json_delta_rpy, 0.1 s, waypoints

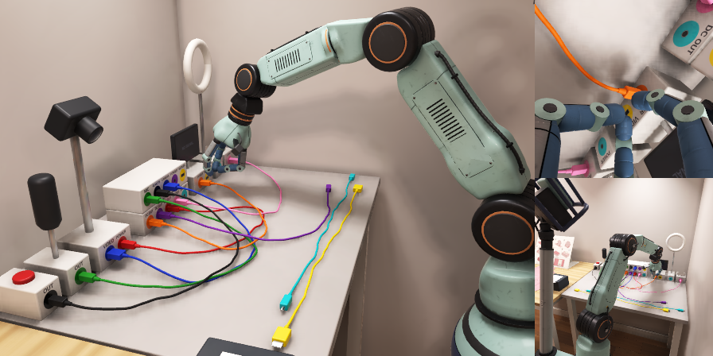R 627 -165 61, 44 0 -90, 90 1 44, 13, tips 0 -8 132, 15 8 146, -15 9 147. Base. Camera 149 843 446, 30 -89 -35, -95 -32 -2

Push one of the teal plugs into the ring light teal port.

{"arm": {"position": {"x": -5.1, "y": -3.8, "z": 4.0}, "rotation": {"roll": 0.0, "pitch": -0.5, "yaw": 0.0}, "grip": 0.04, "thumb": {"thumb_x": 0.0, "thumb_y": -12.0, "thumb_z": 4.0}, "index": {"index_x": -11.0, "index_y": -6.0, "index_z": -12.0}, "middle": {"middle_x": 11.0, "middle_y": -6.0, "middle_z": -12.0}}, "base": {"forward": 0.8, "left": -0.2, "turn_left": 0.0}}
